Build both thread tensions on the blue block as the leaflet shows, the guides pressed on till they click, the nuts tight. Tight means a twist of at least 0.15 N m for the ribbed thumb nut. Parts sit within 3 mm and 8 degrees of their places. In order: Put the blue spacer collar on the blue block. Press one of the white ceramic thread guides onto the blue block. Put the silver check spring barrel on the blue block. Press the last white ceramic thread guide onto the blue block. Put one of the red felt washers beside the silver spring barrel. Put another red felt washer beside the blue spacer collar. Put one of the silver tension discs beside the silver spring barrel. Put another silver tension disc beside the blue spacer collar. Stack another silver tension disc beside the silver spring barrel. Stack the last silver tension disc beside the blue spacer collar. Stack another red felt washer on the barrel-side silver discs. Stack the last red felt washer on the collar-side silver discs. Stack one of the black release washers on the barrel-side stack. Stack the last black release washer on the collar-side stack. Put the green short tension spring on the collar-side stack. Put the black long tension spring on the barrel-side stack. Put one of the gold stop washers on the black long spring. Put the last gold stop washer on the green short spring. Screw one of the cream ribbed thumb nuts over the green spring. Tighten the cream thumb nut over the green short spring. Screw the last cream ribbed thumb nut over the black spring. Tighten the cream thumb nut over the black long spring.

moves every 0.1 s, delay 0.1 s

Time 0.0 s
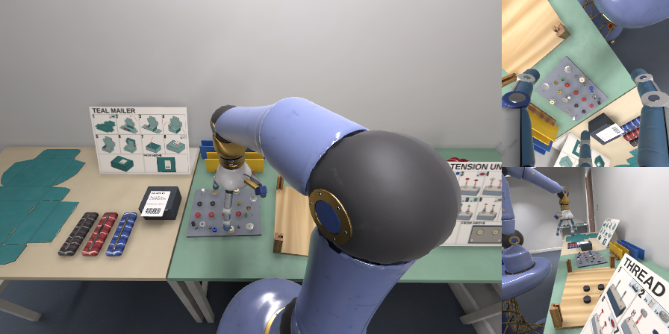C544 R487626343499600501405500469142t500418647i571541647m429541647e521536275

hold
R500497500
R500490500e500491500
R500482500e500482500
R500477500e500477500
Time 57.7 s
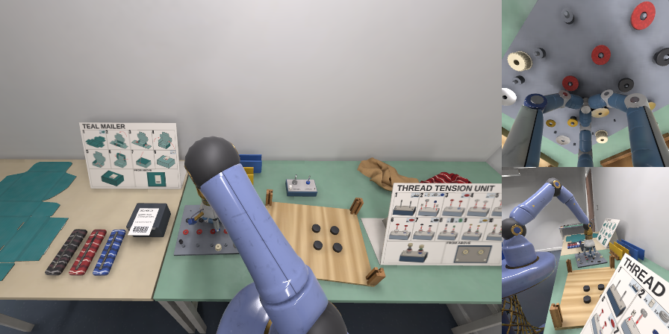C544 R462694369500600500470501595009t500488632i512507632m490506632e481570320

R517473502
R530469503
R541470506
R546473507
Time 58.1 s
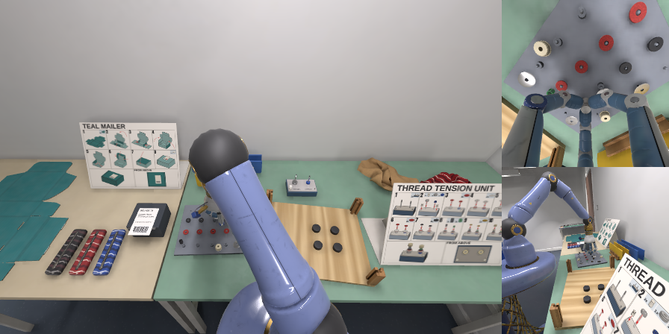C544 R469684369500600500470500595009t500488632i512507632m490506632e486562316

R549476509
R551479511500501500500
R552483512
R552486514
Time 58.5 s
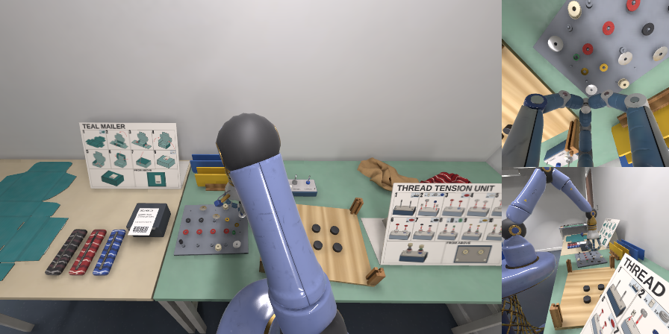C544 R487674372500600500470500595009t500488632i512507632m490506632e499555315

R552489516
R552491517499500500500
R552494518
R552496520
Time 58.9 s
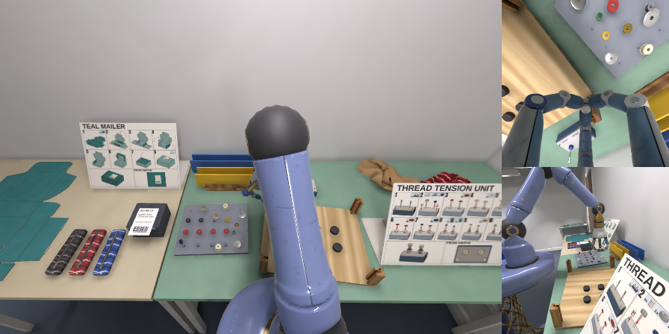C544 R509669378500600500470500596009t500488632i512507632m490506632e509553317

R552498521500501499500
R551501522e517514519
R550504523
R549506525
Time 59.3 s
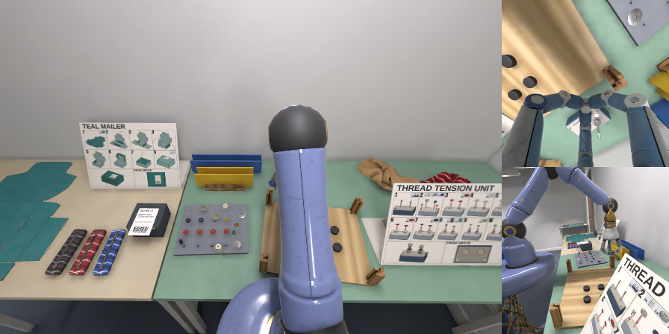C544 R533667388500600499471501596009t500488632i512507632m490506632e518558324

R549509526
R548512527
R545516527
R541519526500501500500
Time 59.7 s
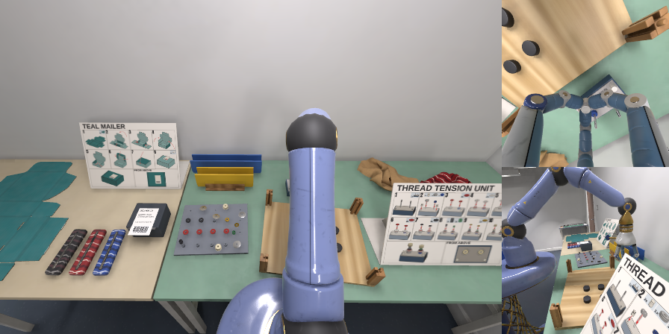C544 R552670397500600499471501596009t500488632i512507632m490506632e528568334

R531519522
R521518516
R510515508
R503512503i495498497m503498499
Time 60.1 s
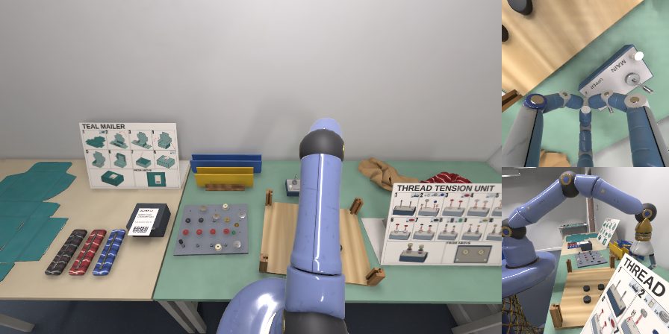C544 R568679407500600498472502596009t500488632i512507632m490506632e537582342

R500507501
hold
hold
hold
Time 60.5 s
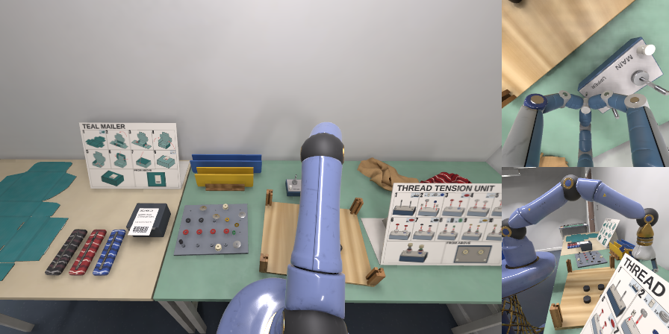C544 R569682408500600499472501596009t500488632i511507632m489506633e538584343

hold
hold
hold
R499502499501500498500
R498505498502500497500t500502498i497497497m504497497
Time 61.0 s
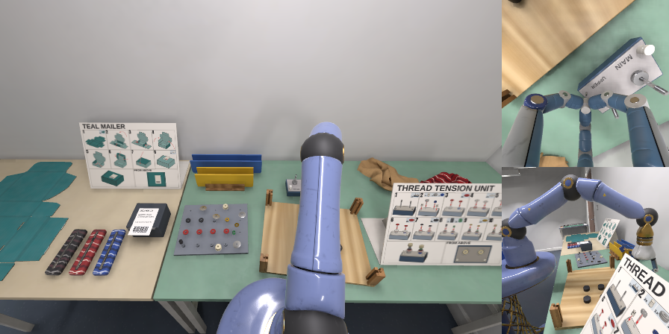C544 R569682408500600499472501596009t500488632i511507632m489506633e538584343

R498507498
R499507500
R501507502
R501506502
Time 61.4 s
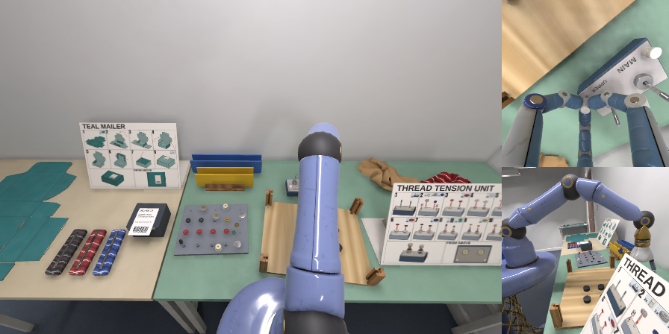C544 R568685408502600500472500596009t500487632i511506631m489505633e537583343

R501505501
R501504501
R501503501
R501502501
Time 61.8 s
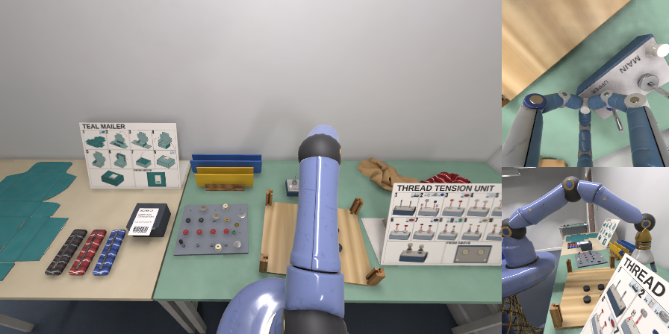C544 R569687409502600500472500596009t500487632i511506631m489505633e537585344

R500501500
hold
Ri497498499m504499497
R500500500
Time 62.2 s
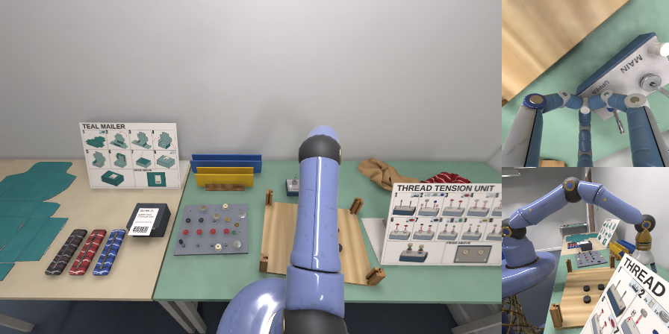C544 R569688409502600500472500596009t500487632i511506631m489505633e537586344

Rt500504498i496498498m505498496
R500502500t500506496i492495494m508495494
R500503499t500507496i490494493m509494493
R500504499
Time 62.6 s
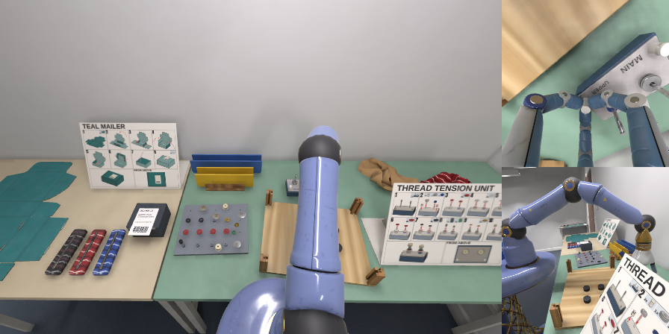C544 R569688409502600500472500596009t500488632i512506632m490506632e538586344

R500504500i491495494
R500504500
R500504500m509495494
hold
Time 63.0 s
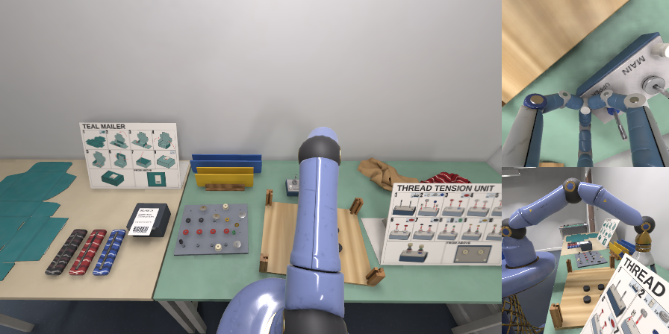C544 R569689409502600501472500596008t500488632i511506631m490505631e538587344

hold
R500500500
R500497500
R500497500
hold
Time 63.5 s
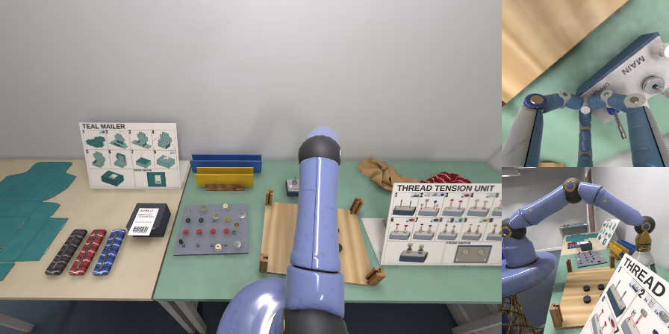C544 R569689409502600500472500596008t500488632i511506631m490505632e538587344

hold
Rt500504498i495497497m505497497
Rt500500499i499500500m501500500
Rt500499500i501500500m499500500
Rt500498499i501501499m499501499
Rt500498499i502501499m498501499
Rt500498499i502501499m498501499
Rt500497500i502501500m497502500
Rt500498501m497502501
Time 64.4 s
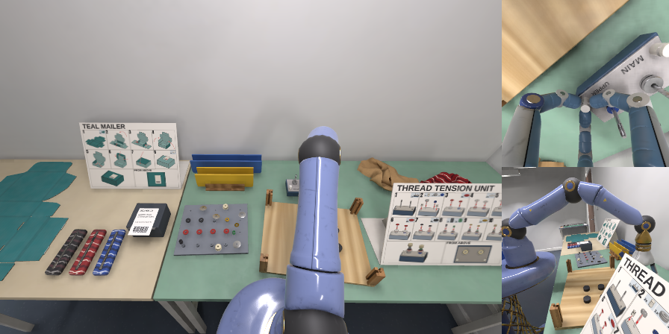C544 R569689409503600501472500596015t500484631i514508631m488507632e538586344

Ri501501501
Rt500499501
Rm499501500
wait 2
R500487500t500495500i504503500m496502500
R498475498
R488469488
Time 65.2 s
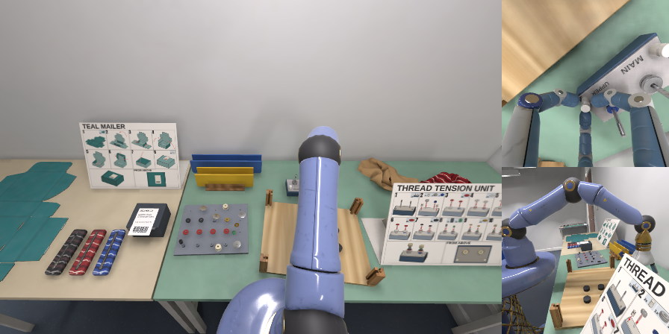C544 R569687409502600500472500596022t500481633i516509632m484509633e537585343

R477470478500501500500
R468474471
R462481467499501501500
R459487467e474469476
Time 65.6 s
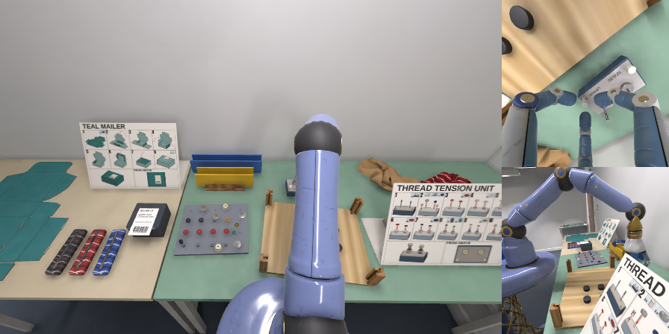C544 R561675401503600502473499596029t500477633i519512632m481511633e531571336

R457491468
R456494469499501500500
R455497470
R454499472499501501500
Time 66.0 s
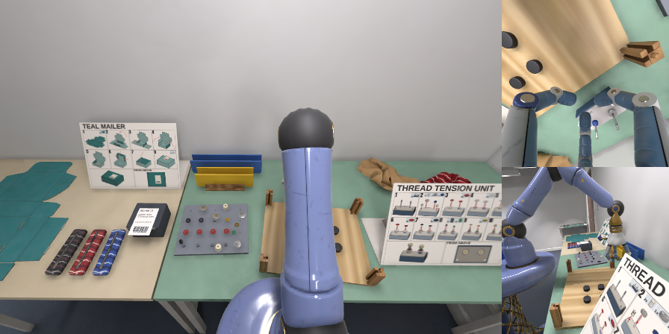C544 R543671388502600501474499597029t500477633i519512632m481511633e521559326

R453500473
R453502474
R453505476499501500500
R452507478
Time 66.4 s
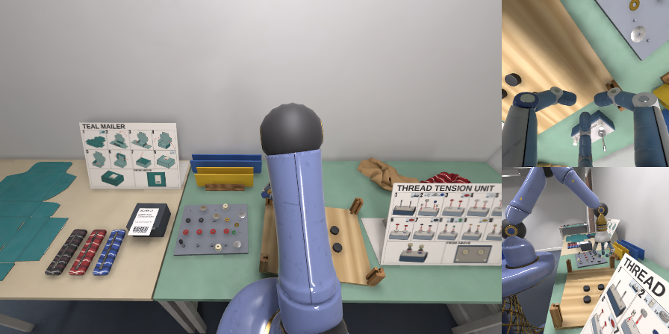C544 R523671376501600501475499597029t500477633i519512632m481511633e512553318

R451508479
R451509480
R452511481500501501500
R452514483
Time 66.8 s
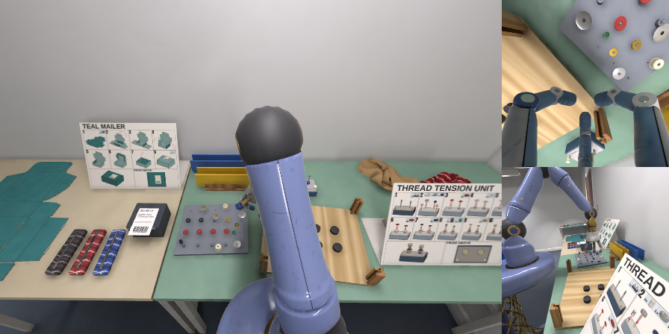C544 R503674368502600500476500597029t500477633i519512632m481511633e503552313

R452516485
R455517488499501501500
R461518491e475513501
R473516494
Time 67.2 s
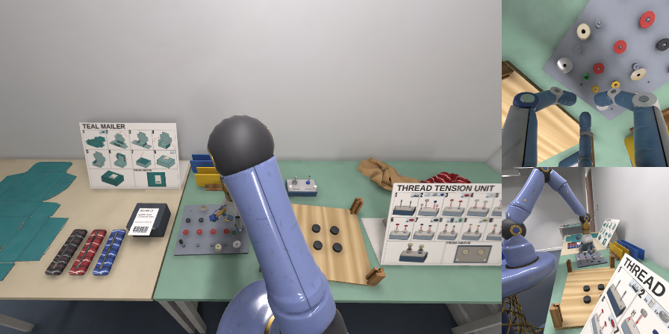C544 R483681361501600500477500597029t500477633i519512632m481511633e493555312

R483513496
R492507498
R498503500
hold
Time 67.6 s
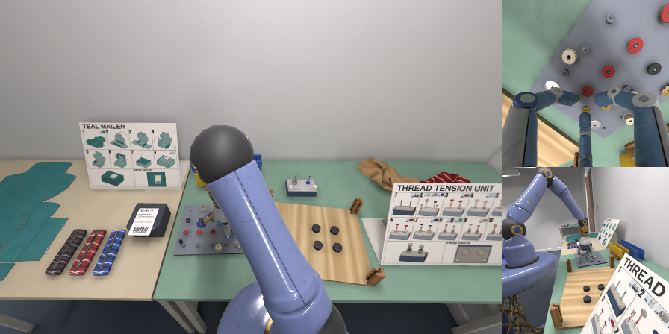C544 R474686359501600499478501597029t500477633i519512632m481511633e487559313

hold
hold
hold
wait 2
R500509501
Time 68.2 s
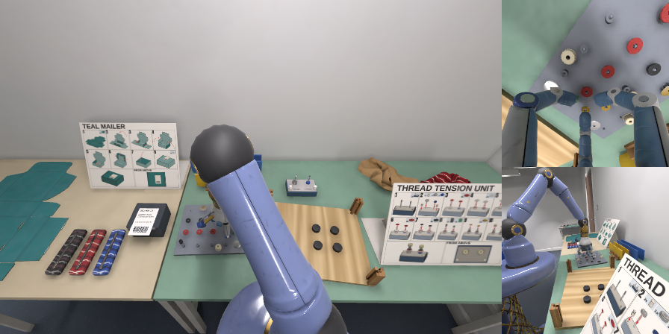C544 R474687359500600500477501597029t500477633i519512632m481511633e487559313

R499517501
R499518501
R500514500
R501510499
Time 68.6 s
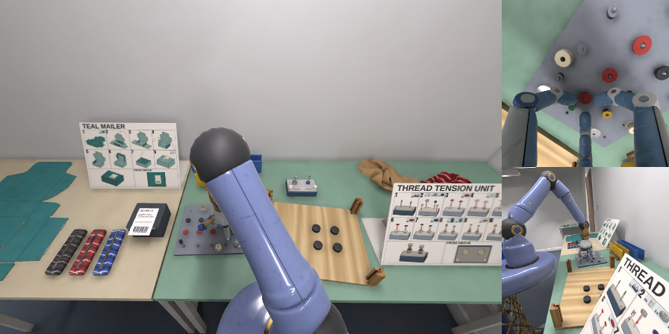C544 R474693360500600499478501597029t500477633i519512632m481511633e486562316

R500507500
hold
hold
hold
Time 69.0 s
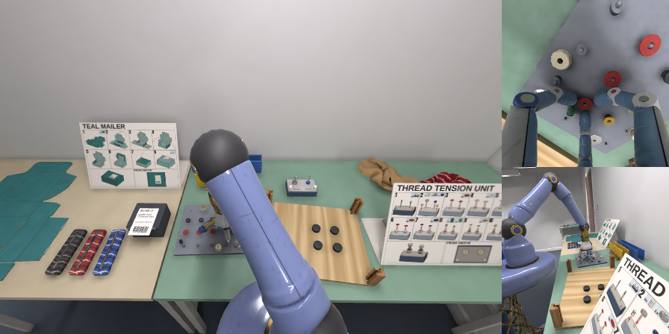C544 R474695360500600500478500597029t500477633i519512632m481511633e485564318

Rt500506500i496497500m504498500
hold
Rt500505500i496497500m504498500
Rt500504500i496497500m505497500
Rt500504500i496498500
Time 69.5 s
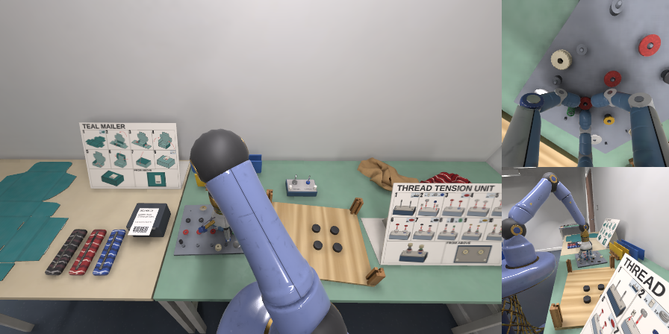C544 R474695360500600500478500597019t500483633i515509632m485509633e485564318

Rt500504500i498499500m502499500
Rt500501498i498499498m503499498
Rt500502497i495497496m505497496
hold
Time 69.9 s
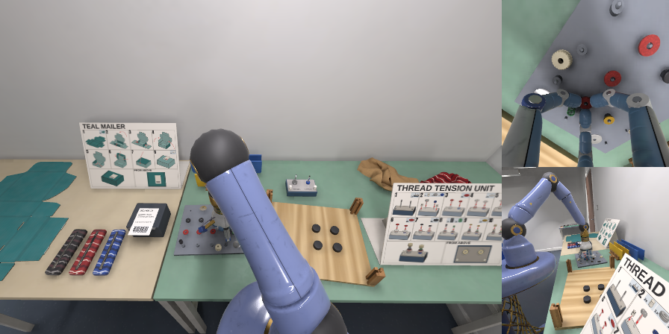C544 R474695360500600500478500597016t500485633i514508633m486508633e485564318

hold
R500496500
R501491500
R502485501t500502499i497499498m503499498
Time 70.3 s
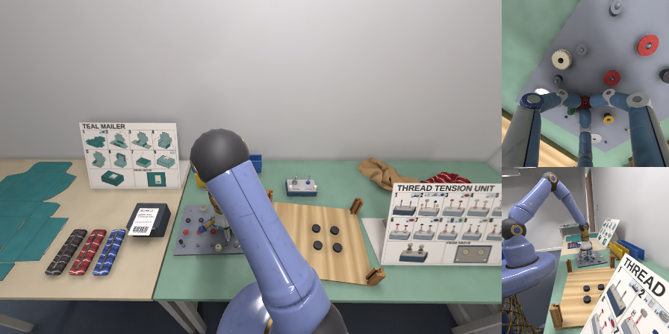C544 R474694360500600500478501597016t500484632i514508632m487508632e485564317

R504479503
R513473510
R523469519
R532469526500501500500
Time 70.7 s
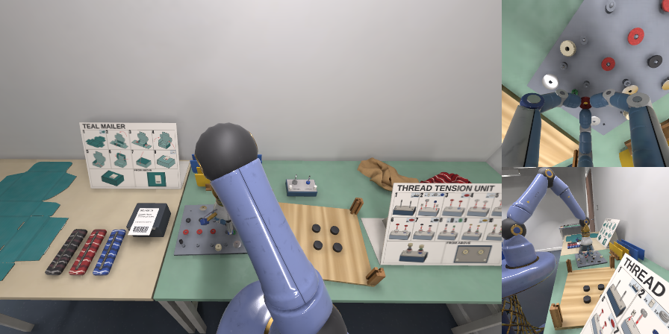C544 R478685363500600500477500597016t500484632i514508632m487508632e489559314

R537471529i496498498m503498498
R539475531m504498498
R541478533t500502498
R542481534
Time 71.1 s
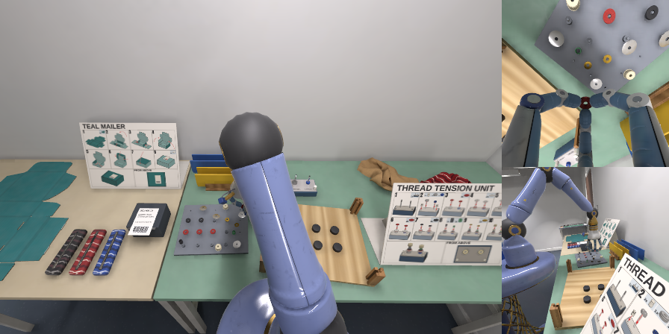C544 R493673375500600500478500598016t500484632i514508632m487508633e498555315

R542483534t500501499i497498498m502498498
R542486533
R543488534
R544490534
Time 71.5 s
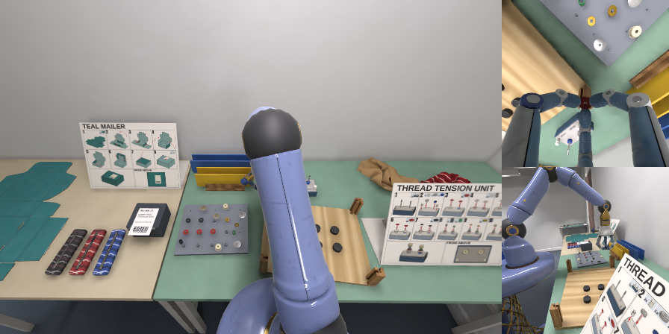C544 R511666389500600500478500598016t500484632i514507632m487507632e506557321

R544492535
R544495535t500502499i496498498m503498498
R544498535t500503499e519525525
R543502534m504498498
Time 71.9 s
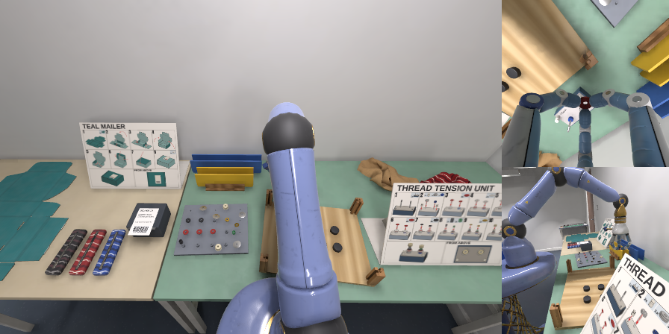C544 R530663404500600499478501598016t500484632i514507632m487507632e515564331

R541505533501501500500i496498497
R534508527t500503498
R525511519
R513512510
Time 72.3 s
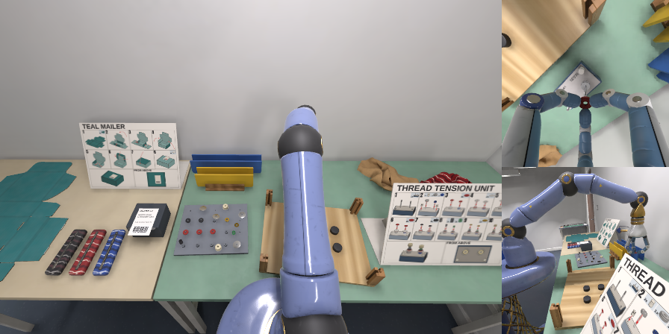C544 R545665416500600499479501598016t500484633i514507632m487507632e524577341

R504511504
R500507501t500502499i497498498m502498498
hold
R500500500
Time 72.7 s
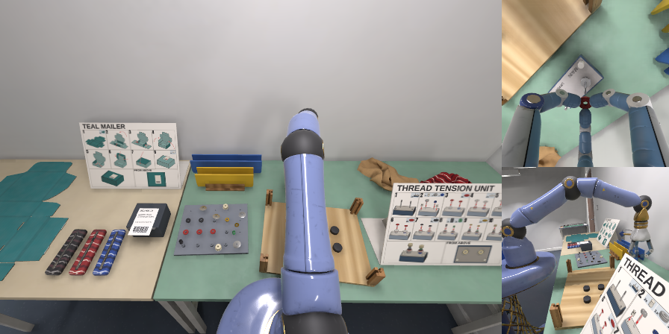C544 R548669418500600500479500598016t500484633i514508632m487508632e527582343

hold
hold
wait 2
R499508498
R497516497
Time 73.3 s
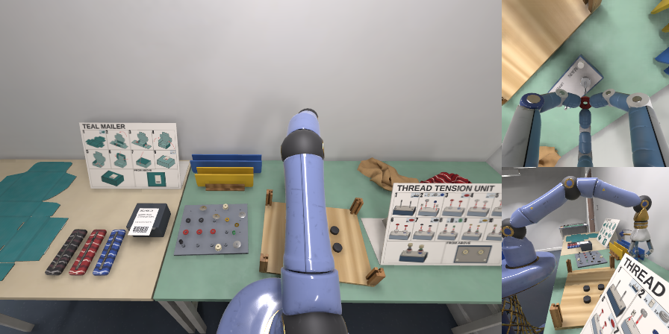C544 R548669418500600500479500598016t500484633i514507632m487507632e527582343

R498516498
R500510500
R502506501
R502504502
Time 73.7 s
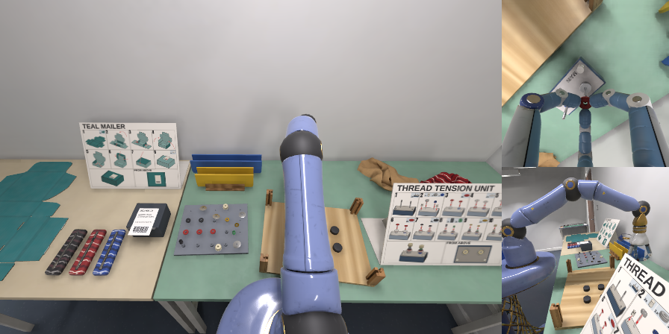C544 R547674417500600500479500598016t500484633i514507632m487507632e527584344

R501503501
R500502500
R500501500
hold
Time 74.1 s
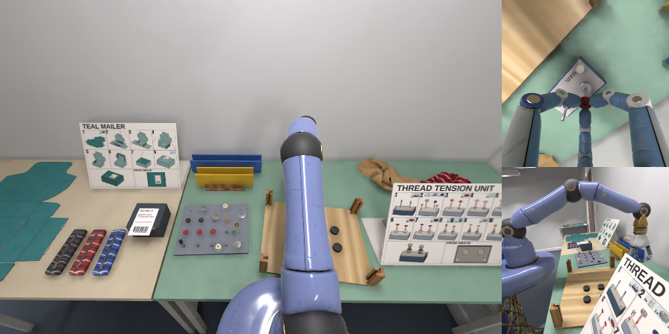C544 R548676418500600500479500598016t500484633i514507632m487507632e527585344

hold
hold
R500504500
R500509500
R500515500
